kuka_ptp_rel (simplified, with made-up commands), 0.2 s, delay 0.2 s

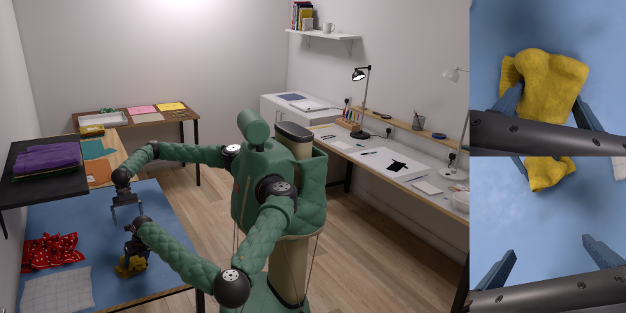R joints 81 53 -77 118 102 -71 -27, 679 -121 97, 0 50 -87, 100 0 -1, 110. L joints 86 47 -89 120 80 -74 -4, 696 97 21, 18 -22 -96, -97 -23 -13, 74. Torso joints 468. Base. Camera 838 1439 1065, -38 -84 -40, -91 41 0

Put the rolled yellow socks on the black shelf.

L: GRIP(58.2)
